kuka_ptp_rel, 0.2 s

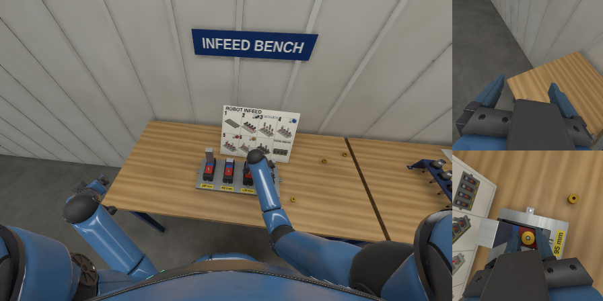R joints -10 12 90 -30 -98 80, 528 -246 82, 12 -49 -87, -97 -25 1, 33. L joints 43 -10 138 0 -75 4, 392 508 265, 58 55 -60, 71 -70 5, 94. Torso joints 783. Base. Camera 105 -1 851, 61 -2 -79, -3 -100 0

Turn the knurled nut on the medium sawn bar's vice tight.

R: PTP_REL {A1 -0.17, A2 1.20, A3 -1.52, A4 -0.36, A5 -2.07, A6 5.00}
R: GRIP(41.6)
L: PTP_REL {A1 0.20, A2 -0.13, A3 0.19, A4 0.19, A5 -0.01, A6 -0.13}
